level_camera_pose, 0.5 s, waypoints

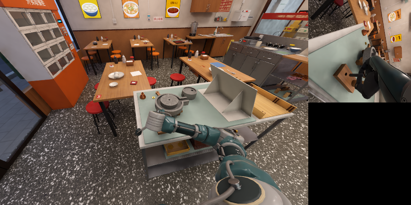R 53 510 397, 48 86 15, -31 0 95, 0, tips 17 35 105, 19 55 108, 6 44 64, -10 41 57, -22 41 52. Base. Head -25 40. Camera 1396, 0 65 76, 100 0 0
R513627349548586515469500595000t500500500i500500500m500500500r500500500l500500500 B500500500 E500500

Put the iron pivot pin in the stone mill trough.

R513614350548586515469500595000t501506497i501492496m500500499r499502499l500501499
